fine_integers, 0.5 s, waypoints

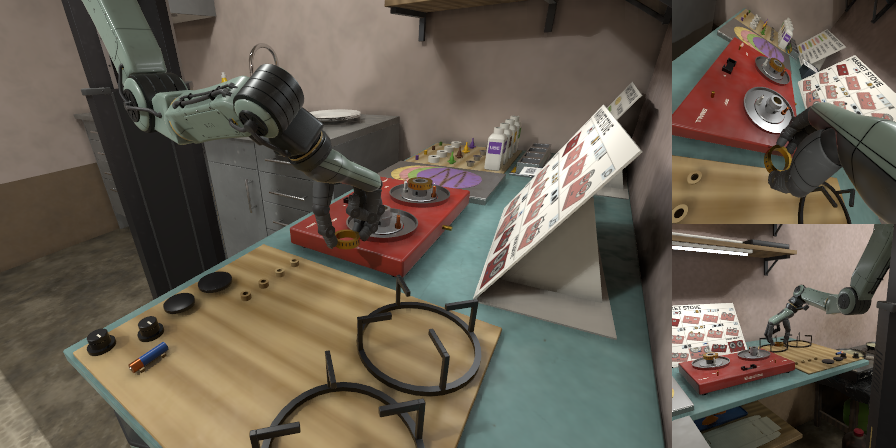R 484 404 98, 1 0 -100, -30 95 0, 41, tips 20 25 149, 31 86 150, 8 84 150, -14 51 68. Base. Camera 1005 258 373, -88 21 -43, 26 97 -4
48352,40441,9837,-4749,30981,-51,4053,1952,2548,14881,3096,8584,15016,824,8438,15011,-1352,5135,6773,0,0,0

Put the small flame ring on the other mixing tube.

41262,48133,13671,-9587,29874,27,2558,2063,4171,14572,2968,7690,14831,813,7643,14781,-1348,5097,6791,-7,-2,3
